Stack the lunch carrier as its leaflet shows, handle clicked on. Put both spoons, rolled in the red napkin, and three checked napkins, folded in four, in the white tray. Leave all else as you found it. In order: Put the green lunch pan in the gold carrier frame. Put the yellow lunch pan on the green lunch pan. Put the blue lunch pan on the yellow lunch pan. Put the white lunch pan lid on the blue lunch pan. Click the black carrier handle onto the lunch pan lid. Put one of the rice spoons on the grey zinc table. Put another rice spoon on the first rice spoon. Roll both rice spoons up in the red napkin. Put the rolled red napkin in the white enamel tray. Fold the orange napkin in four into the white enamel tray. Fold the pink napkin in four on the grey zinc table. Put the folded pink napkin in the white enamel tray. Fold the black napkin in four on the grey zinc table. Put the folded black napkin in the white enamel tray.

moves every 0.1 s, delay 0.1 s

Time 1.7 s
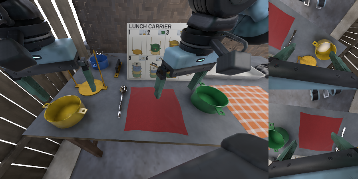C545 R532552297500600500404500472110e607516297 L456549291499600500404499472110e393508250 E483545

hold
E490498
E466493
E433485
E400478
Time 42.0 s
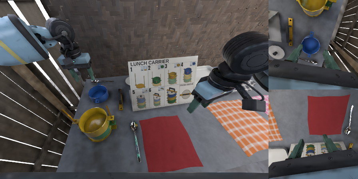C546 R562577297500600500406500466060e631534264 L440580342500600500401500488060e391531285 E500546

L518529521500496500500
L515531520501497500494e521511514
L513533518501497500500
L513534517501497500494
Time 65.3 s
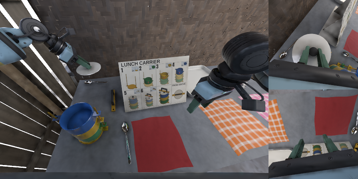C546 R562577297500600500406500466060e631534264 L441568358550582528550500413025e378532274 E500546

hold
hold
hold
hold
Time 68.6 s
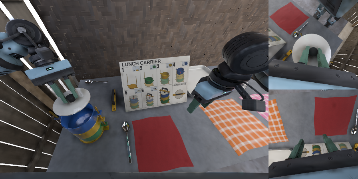C546 R562577297500600500406500466060e631534264 L443569297533582453418500442025e372536267 E500546

L501515490
L500517495
L500518498
L501517500
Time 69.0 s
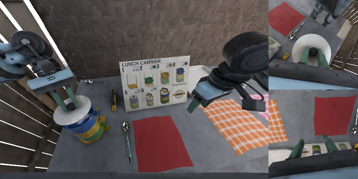C546 R562577297500600500406500466060e631534264 L444575293533582453418501443025e370540266 E500546

L500511500
L500504500
hold
hold
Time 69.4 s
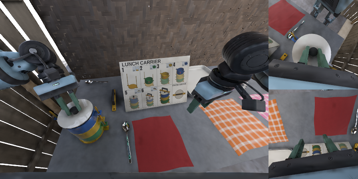C546 R562577297500600500406500466060e631534264 L444579293533582453418501443025e370541266 E500546

L500502500
L500504500
L500506500
L500505500
L500503500
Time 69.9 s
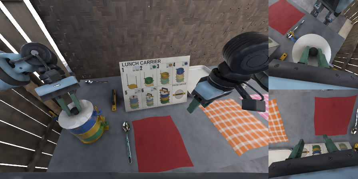C546 R562577297500600500406500466060e631534264 L444581293533582453418500443025e370542266 E500546

hold
hold
hold
L500500500500500501521
hold
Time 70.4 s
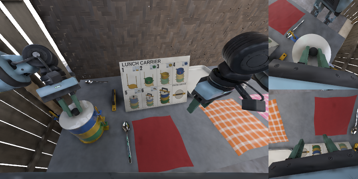C546 R562577297500600500406500466060e631534264 L444582293533582453418500443025e370542266 E500546

L500500500500500500500
hold
L499491502500500500504e500494500
L497476505e502489502
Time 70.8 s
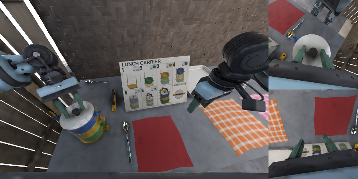C546 R562577297500600500406500466060e631534264 L444582293533582453418500443050e370541266 E500546

L495469508e503488503
L495472511e504490504
L495478512e505491505
L496480512
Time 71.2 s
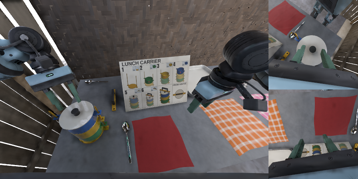C546 R562577297500600500406500466060e631534264 L442570296532582453418500443050e371537267 E500546

L497485509
hold
L500498501
hold
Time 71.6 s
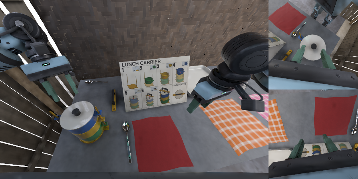C546 R562578297500600500406500466060e631534264 L441565300532582453418500443050e373535269 E500546

hold
L501505517505504502500
L502510533509508505500
L503512541511510507500
L503512541512510507503e523494521
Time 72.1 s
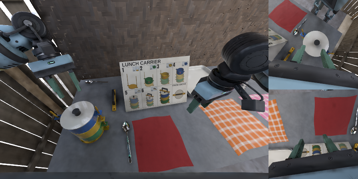C546 R562578297500600500406500466060e631534264 L441567309525587458414501450050e380534276 E500546

L504514539513510507500e523495520
L505517537513510506500e521498517
L508523534513510506500e519503515
L511527532514509505500e516503512
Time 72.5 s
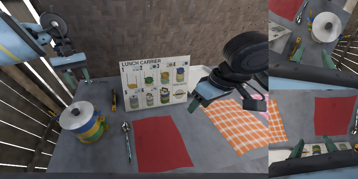C546 R562577297500600500406500466060e631534264 L443573325512595471407500463053e389533283 E500546

L513534528514509504500
L514536526514509504500
L515536524514509504500
L518536522514509504500
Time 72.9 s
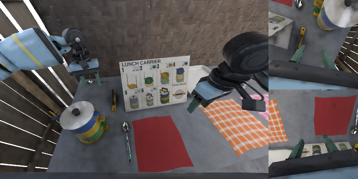C546 R562577297500600500406500466060e631534264 L449587337503599489403500476053e395537288 E500546

L520537517509506502500
L522539512
L524539509
L524536507501500500500
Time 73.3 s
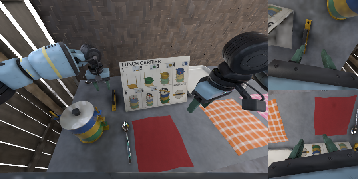C546 R562577297500600500406500466060e631534264 L457603344500600499401500483053e402545292 E500546

L515522504
hold
L500500500
hold
